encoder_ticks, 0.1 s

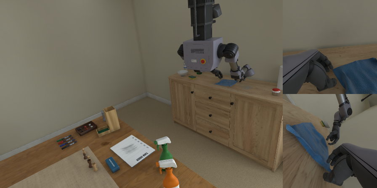R joints 33 -3 56 54 -61 -99, 654 -85 880, 45 23 -86, 16 93 33, 29, tips 15 25 124, 22 69 125, 5 69 126, -11 40 66, -27 38 60. L joints 38 -4 49 26 -51 5, 681 130 881, -3 -52 -85, -100 -3 6, 28, tips 15 -25 125, 22 -68 126, 5 -68 126, -11 -40 66, -27 -38 59. Torso joints 552. Base. Camera -1480 -812 1737, 60 70 -39, 71 -69 -16
2427,2016,2689,2662,1348,923,29,15,25,124,22,69,125,5,69,126,-11,40,66,-27,38,60,2480,2006,2604,2343,1467,2099,28,15,-25,125,22,-68,126,5,-68,126,-11,-40,66,-27,-38,59,552,0,0,2048

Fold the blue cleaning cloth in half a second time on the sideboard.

2382,2023,2789,2617,1323,1027,32,15,22,124,22,71,125,5,71,125,-12,40,66,-27,38,59,2456,2023,2666,2349,1439,2097,31,15,-23,125,22,-71,126,5,-71,126,-12,-39,66,-27,-37,59,552,0,0,2048
